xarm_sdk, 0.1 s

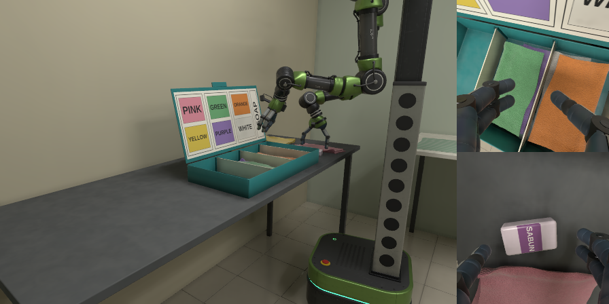R 277 -21 59, 9 -2 -100, 100 0 9, 107, tips 0 -63 146, 12 62 146, -12 62 147. L 424 335 182, 39 24 -89, 5 -97 -24, 44, tips 0 31 146, 12 -30 147, -12 -30 147. Base. Camera -73 1602 399, 46 -86 -23, -88 -47 0
right.set_servo_cartesian([277.2, -21.3, 58.6, 174.6, 0.9, 89.8])
right.set_gripper_position(724)
right.move_thumb(0.0, -62.5, 145.9)
right.move_index(11.5, 62.2, 146.4)
right.move_middle(-11.5, 61.8, 146.6)
left.set_servo_cartesian([424.0, 334.7, 182.5, -164.9, -23.1, -3.0])
left.set_gripper_position(297)
left.move_thumb(0.0, 31.1, 145.6)
left.move_index(11.5, -30.3, 146.9)
left.move_middle(-11.5, -30.0, 146.8)
base.move(0.0, 0.0, 0.0)

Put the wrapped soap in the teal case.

right.set_servo_cartesian([276.0, -22.2, 33.2, 176.8, 0.4, 90.3])
right.set_gripper_position(727)
right.move_thumb(0.0, -62.8, 145.9)
right.move_index(11.5, 62.2, 147.1)
right.move_middle(-11.5, 62.3, 147.2)
left.set_servo_cartesian([423.8, 334.8, 182.5, -164.9, -23.1, -3.0])
left.move_thumb(0.0, 30.7, 145.6)
left.move_index(11.5, -30.4, 146.9)
left.move_middle(-11.5, -30.1, 146.7)
